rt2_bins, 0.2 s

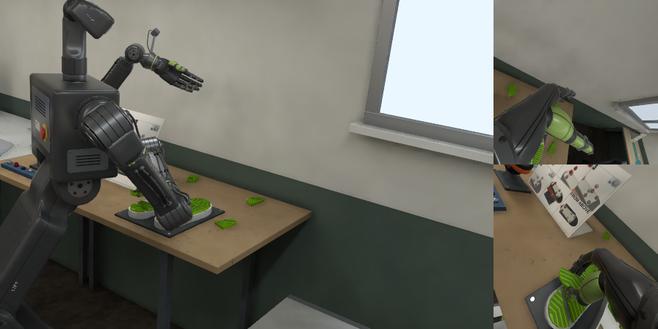R 296 189 877, -13 10 -99, 58 82 0, 27, tips 14 25 124, 23 67 125, 6 68 125, -10 43 56, -22 42 51. L 518 280 1260, 43 -89 -15, -78 -45 43, 96, tips 15 12 123, 21 -106 124, 4 -106 125, -13 -107 122, -28 -104 102. Base. Camera -372 -1418 1545, 54 79 -30, 84 -54 9

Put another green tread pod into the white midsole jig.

0 128 125 129 129 128 128 222 128 128 128 128 128 128 128 128 128 128 128 128 128 128 128 128 123 129 129 128 128 0 128 128 128 128 128 128 128 128 128 128 128 128 128 128 128 125 108 109
